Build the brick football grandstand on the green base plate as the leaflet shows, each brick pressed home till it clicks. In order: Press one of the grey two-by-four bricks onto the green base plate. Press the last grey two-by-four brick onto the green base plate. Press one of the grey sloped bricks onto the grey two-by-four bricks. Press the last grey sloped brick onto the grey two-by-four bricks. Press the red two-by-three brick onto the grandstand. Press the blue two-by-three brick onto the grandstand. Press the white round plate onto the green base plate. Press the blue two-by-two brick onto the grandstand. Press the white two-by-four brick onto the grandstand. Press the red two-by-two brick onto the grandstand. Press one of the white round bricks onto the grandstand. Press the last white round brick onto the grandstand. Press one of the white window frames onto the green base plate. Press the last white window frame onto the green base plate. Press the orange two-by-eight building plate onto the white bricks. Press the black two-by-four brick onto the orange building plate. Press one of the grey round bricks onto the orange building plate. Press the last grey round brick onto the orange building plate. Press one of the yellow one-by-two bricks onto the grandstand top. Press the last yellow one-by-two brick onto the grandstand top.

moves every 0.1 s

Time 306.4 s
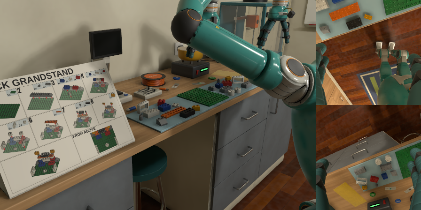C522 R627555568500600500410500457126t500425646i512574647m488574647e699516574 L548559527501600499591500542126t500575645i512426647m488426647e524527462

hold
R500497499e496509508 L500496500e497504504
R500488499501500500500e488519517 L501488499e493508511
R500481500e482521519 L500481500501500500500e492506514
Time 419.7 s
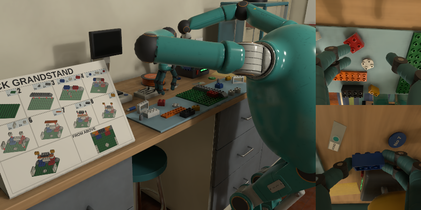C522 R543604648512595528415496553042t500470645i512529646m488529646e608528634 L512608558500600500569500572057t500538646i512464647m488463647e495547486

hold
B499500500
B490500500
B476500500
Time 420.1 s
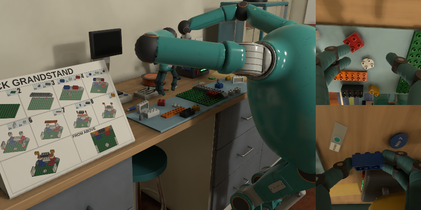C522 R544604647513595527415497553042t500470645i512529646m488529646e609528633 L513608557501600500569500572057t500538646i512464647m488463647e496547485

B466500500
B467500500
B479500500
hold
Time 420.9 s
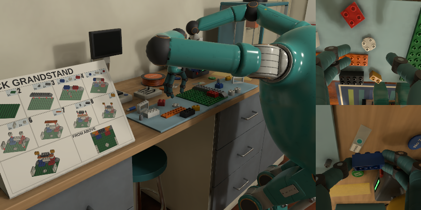C522 R553604638513595528415496553042t500470645i512529646m488529646e618529625 L522608549500600500569500572057t500538646i512464647m488463647e505547476

hold
hold
R509501498495501503500
R521502495489501507500
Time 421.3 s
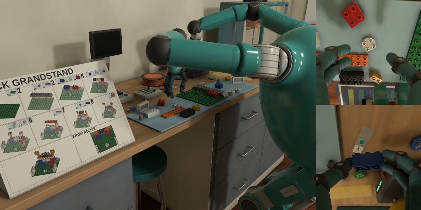C522 R555604638510597523416496554042t500470645i512529646m488529646e620528626 L522608549500600500569500572057t500538646i512464647m488463647e505547476

R533504494482502512500
R541505491477503516500
R546505490475503518500e580508531
R547506488475503518500e583512522
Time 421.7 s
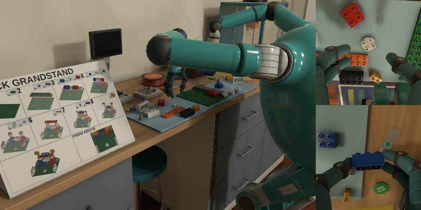C522 R572606633487599491419495558042t500470645i512529646m488529646e648529640 L522608549500600500569500572057t500538646i512464647m488463647e505547476

R548506488475503518500
R547506488475503519500
R546507489475503519500
R543507490477502519500
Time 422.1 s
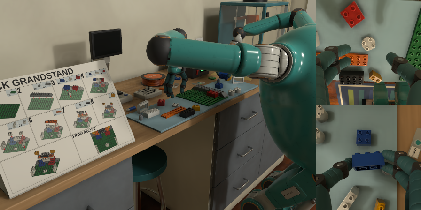C522 R591608627461582458423495563042t500470645i512529646m488529646e682538643 L522608549500600500569500572057t500538646i512464647m488463647e505547476

R534505492482502515500
R523504494488502510500
R511509497494501505500
R504516500498500502500
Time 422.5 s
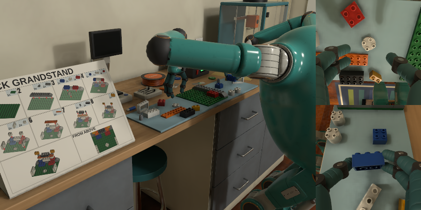C522 R600611625450569448425495566042t500470645i512529646m488529646e696541639 L522608549500600500569500572057t500538646i512464647m488463647e505547476

R501516500
R500513500
R500507500
R500503500
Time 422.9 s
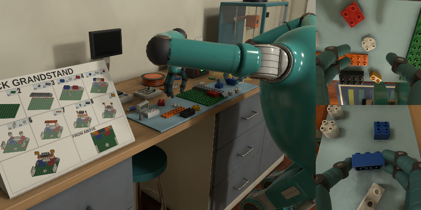C522 R600616625450569448425495566042t500470645i512529646m488529646e695543640 L522608549500600500569500572057t500538646i512464647m488463647e505547476

hold
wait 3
R500501499
R500502499
hold
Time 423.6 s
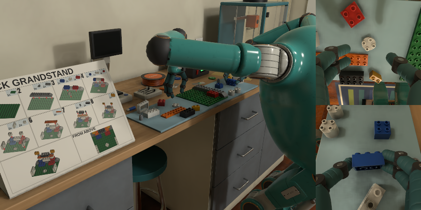C522 R600617625450569448425495566042t500470645i512529646m488529646e695543641 L522608549500600500569500572057t500538646i512464647m488463647e505547476

R500502500
R500502500
R500502500
R500502500
